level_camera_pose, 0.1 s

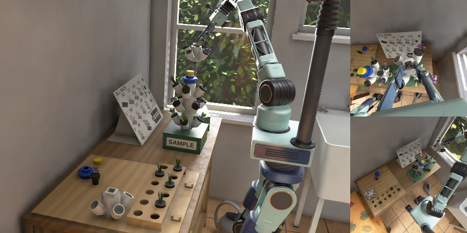R 148 303 1913, -58 82 -4, -6 0 100, 35. Base. Camera 790, 2 36 93, 100 -5 0
R537576728442582496494500600035 B500500500

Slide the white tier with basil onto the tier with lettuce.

R537581728442582497494500600001
